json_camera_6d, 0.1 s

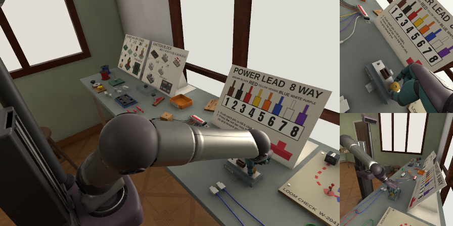R 287 196 752, 12 85 51, 49 -50 71, 12, tips 15 28 124, 15 64 125, 7 45 63, -10 43 56, -22 42 51. Base. Camera 650, -12 -84 -53
{"arm": {"position": [0.287, 0.196, 0.752], "rotation": [-0.862, -0.166, 0.479, 0.492, -0.502, 0.711], "gripper": 0.012, "thumb": [0.015, 0.028, 0.124], "index": [0.015, 0.064, 0.125], "middle": [0.007, 0.045, 0.063], "ring": [-0.010, 0.043, 0.056], "little": [-0.022, 0.042, 0.051]}, "base": [0.000, 0.000, 0.000]}

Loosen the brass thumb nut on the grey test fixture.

{"arm": {"position": [0.287, 0.196, 0.749], "rotation": [-0.979, 0.191, -0.076, -0.165, -0.513, 0.842], "gripper": 0.000, "thumb": [0.017, 0.041, 0.121], "index": [0.017, 0.052, 0.121], "middle": [0.007, 0.045, 0.063], "ring": [-0.010, 0.043, 0.056], "little": [-0.021, 0.042, 0.051]}, "base": [0.000, 0.000, 0.000]}
